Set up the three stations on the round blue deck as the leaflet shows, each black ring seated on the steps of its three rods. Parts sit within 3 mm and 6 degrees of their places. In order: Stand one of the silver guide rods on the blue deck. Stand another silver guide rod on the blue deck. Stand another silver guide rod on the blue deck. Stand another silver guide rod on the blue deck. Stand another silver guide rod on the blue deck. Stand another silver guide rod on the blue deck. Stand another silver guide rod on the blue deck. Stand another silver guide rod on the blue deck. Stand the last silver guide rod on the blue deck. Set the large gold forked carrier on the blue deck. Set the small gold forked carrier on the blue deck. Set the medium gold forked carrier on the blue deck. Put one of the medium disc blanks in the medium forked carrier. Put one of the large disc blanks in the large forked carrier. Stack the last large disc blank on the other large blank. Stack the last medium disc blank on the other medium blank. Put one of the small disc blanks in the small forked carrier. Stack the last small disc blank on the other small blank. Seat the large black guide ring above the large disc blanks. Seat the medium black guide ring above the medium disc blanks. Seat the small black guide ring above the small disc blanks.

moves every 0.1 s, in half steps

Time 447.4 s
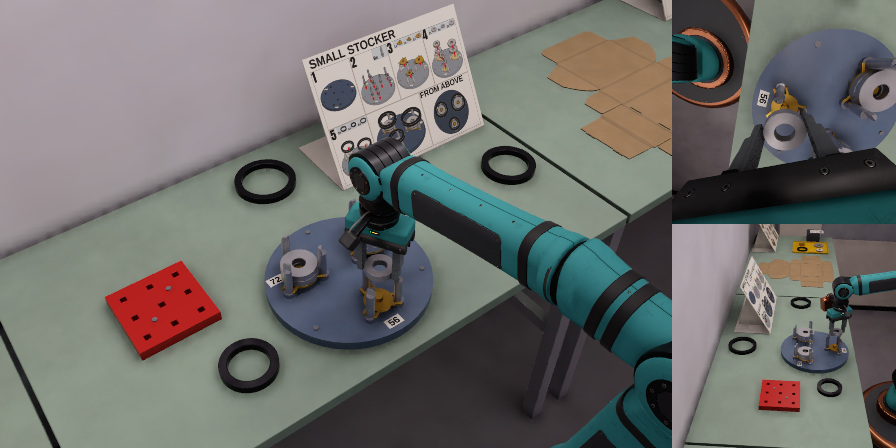C544 R512742475500600500409500542055

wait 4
R499498499
hold
hold
R500510497
R500522497
R500538497
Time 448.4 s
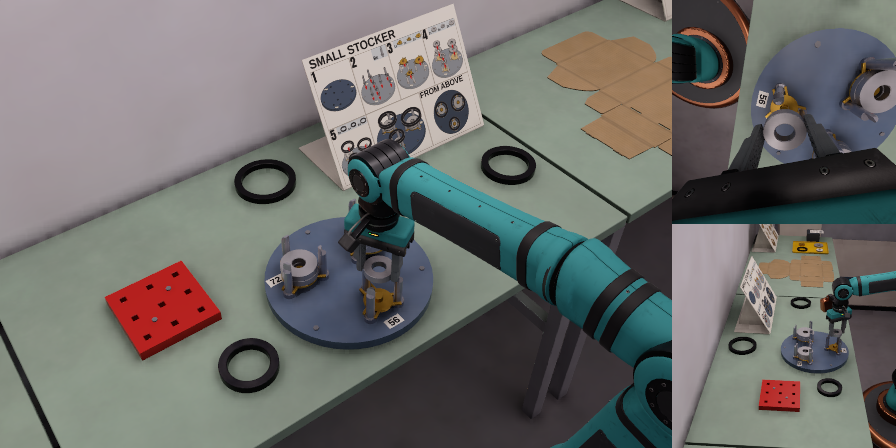C544 R512744475500600500409500542055

R500550497
R500568497
R501578499
R501572499
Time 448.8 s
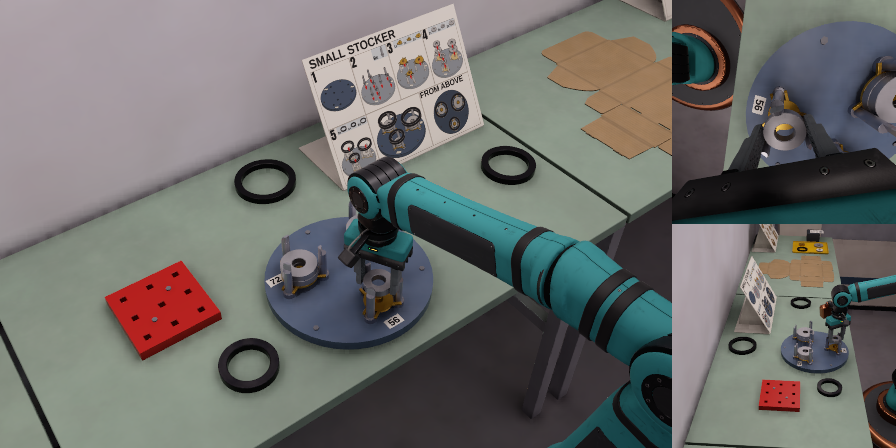C544 R512754475500600500409501542055

R501556499
R501536499
R501520499
hold
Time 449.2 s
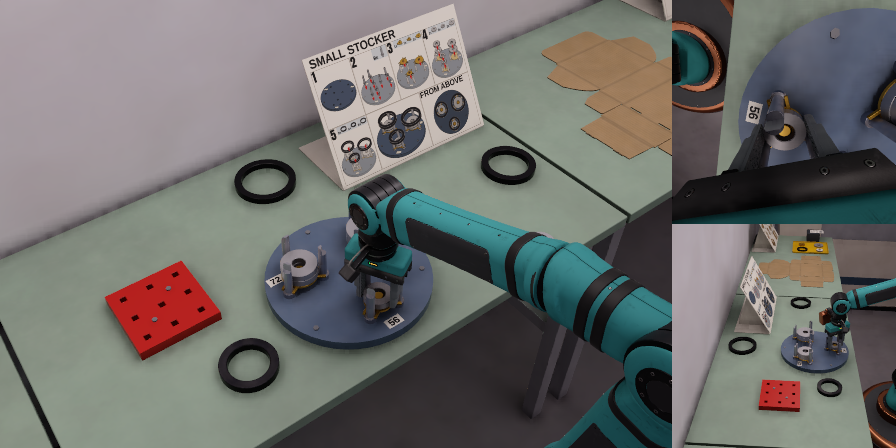C544 R512761475500600500409500542055

R500502497
hold
hold
hold
R501500499500500500515
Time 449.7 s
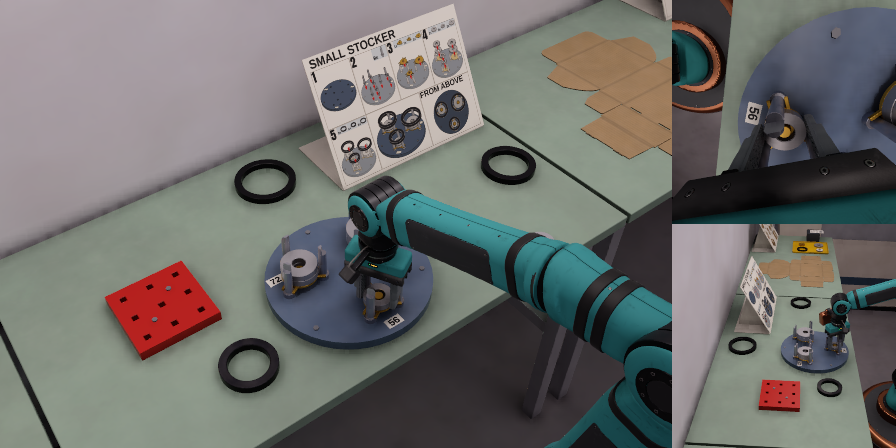C544 R512762475500600500409500542055

R501500499500500500507
R501496499
R501474499
R501446499
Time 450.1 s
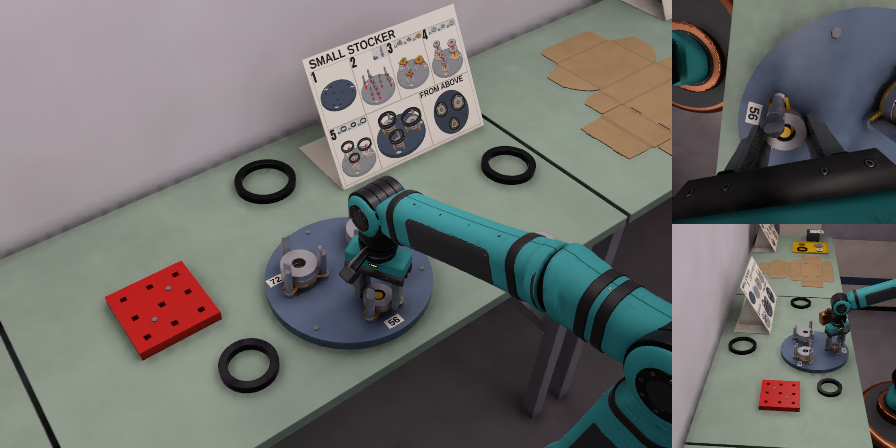C544 R512761475500600500409500542062

R501404499
R506370500
R520346508
R541342518500500500515
